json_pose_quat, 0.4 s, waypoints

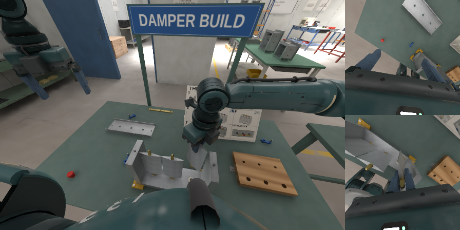R 343 -28 229, 1 0 -100, 74 -68 1, 13. L 362 407 384, 0 0 -100, 43 -90 0, 110. Base. Head 11 42. Camera 112 16 574, 73 14 -67, 19 -98 0
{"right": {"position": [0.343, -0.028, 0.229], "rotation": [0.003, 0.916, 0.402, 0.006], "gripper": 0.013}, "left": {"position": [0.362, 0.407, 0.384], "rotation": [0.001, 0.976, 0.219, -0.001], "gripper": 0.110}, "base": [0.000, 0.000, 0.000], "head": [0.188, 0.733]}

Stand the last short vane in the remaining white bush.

{"right": {"position": [0.302, -0.029, 0.207], "rotation": [0.000, 0.888, 0.459, 0.002], "gripper": 0.000}, "left": {"position": [0.361, 0.407, 0.384]}}
